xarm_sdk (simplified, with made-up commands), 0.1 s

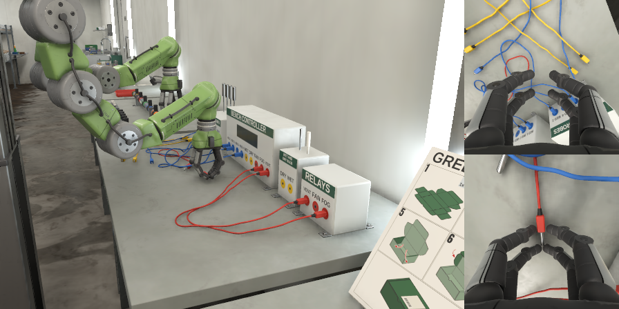R 485 -39 17, 0 0 -100, 100 1 0, 15, tips 18 -15 147, 18 15 147, -18 9 145, -18 -8 144. L 468 373 146, 0 0 -100, 67 74 0, 23, tips 18 19 147, 18 -19 147, -18 -19 147, -18 19 146. Base. Camera 117 -1219 454, 34 89 -29, 93 -36 0
right.set_servo_cartesian([485.2, -39.1, 17.2, -179.9, -0.2, 90.8])
right.set_gripper_position(99)
right.move_thumb(18.2, -15.4, 146.7)
right.move_index(18.4, 15.3, 146.6)
right.move_middle(-18.4, 9.3, 144.6)
right.move_ring(-18.4, -7.6, 144.2)
left.set_servo_cartesian([467.8, 373.2, 146.4, -179.9, 0.1, 138.0])
left.set_gripper_position(154)
left.move_thumb(18.3, 19.4, 146.8)
left.move_index(18.4, -19.4, 146.8)
left.move_middle(-18.4, -18.9, 146.9)
left.move_ring(-18.4, 19.2, 146.4)
base.move(0.0, 0.0, 0.0)

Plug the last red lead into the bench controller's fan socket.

right.set_servo_cartesian([484.2, -19.9, 16.4, -179.9, -0.1, 91.3])
right.set_gripper_position(147)
right.move_thumb(18.2, -19.0, 146.8)
right.move_index(18.4, 19.0, 146.6)
right.move_middle(-18.4, 16.5, 145.6)
right.move_ring(-18.4, -16.5, 145.8)
left.set_gripper_position(153)
left.move_thumb(18.2, 20.0, 146.6)
left.move_index(18.4, -19.0, 146.2)
left.move_middle(-18.4, -18.8, 146.9)
left.move_ring(-18.4, 19.2, 146.3)
